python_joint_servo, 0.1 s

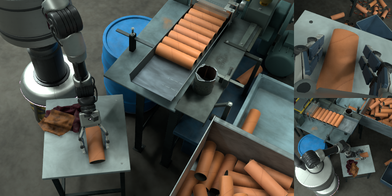R joints 24 113 62 -157 44 -3, 513 -293 534, 53 -54 -65, -71 -71 0, 86. Torso joints 112. Camera 993 -783 1870, -26 51 -82, 86 51 4
arm.servo_j([0.422, 1.973, 1.074, -2.743, 0.773, -0.052])
arm.gripper.move(0.086)
torso.move(0.112)

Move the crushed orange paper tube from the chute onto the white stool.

arm.servo_j([0.422, 1.969, 1.080, -2.744, 0.775, -0.051])
